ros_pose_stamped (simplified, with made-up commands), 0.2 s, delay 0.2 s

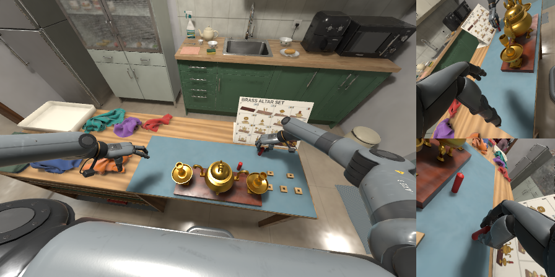R 607 -263 69, 0 0 -100, 25 97 0, 14, tips 17 29 123, 25 59 125, 6 61 124, -13 40 59. L 377 372 214, 1 0 -100, -70 72 0, 96, tips 16 13 122, 29 -106 123, 6 -106 125, -13 -40 66. Base. Camera 124 8 772, 60 7 -80, 11 -99 0
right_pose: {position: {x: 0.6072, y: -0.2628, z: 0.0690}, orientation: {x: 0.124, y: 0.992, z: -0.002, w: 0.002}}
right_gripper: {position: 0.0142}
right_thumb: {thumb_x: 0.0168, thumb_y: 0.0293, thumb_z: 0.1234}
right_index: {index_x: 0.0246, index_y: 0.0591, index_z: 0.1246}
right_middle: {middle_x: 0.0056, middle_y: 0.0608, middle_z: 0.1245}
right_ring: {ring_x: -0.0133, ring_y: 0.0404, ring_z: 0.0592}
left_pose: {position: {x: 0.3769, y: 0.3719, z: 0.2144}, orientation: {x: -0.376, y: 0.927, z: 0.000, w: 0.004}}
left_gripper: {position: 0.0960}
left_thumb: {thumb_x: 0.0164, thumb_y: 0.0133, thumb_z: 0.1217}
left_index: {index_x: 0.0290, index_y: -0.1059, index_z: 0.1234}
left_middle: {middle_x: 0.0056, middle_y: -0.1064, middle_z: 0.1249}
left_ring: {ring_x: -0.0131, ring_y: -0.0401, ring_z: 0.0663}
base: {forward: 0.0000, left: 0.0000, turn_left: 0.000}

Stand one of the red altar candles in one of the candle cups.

right_pose: {position: {x: 0.6074, y: -0.2634, z: 0.0788}, orientation: {x: 0.120, y: 0.993, z: 0.002, w: 0.001}}
right_gripper: {position: 0.0000}
right_thumb: {thumb_x: 0.0179, thumb_y: 0.0394, thumb_z: 0.1211}
right_index: {index_x: 0.0246, index_y: 0.0534, index_z: 0.1227}
right_middle: {middle_x: 0.0056, middle_y: 0.0559, middle_z: 0.1225}
right_ring: {ring_x: -0.0132, ring_y: 0.0411, ring_z: 0.0576}
left_pose: {position: {x: 0.3768, y: 0.3719, z: 0.2144}, orientation: {x: -0.376, y: 0.927, z: 0.000, w: 0.004}}
left_thumb: {thumb_x: 0.0166, thumb_y: 0.0133, thumb_z: 0.1213}
left_index: {index_x: 0.0295, index_y: -0.1060, index_z: 0.1233}
left_middle: {middle_x: 0.0056, middle_y: -0.1066, middle_z: 0.1249}
left_ring: {ring_x: -0.0133, ring_y: -0.0401, ring_z: 0.0660}
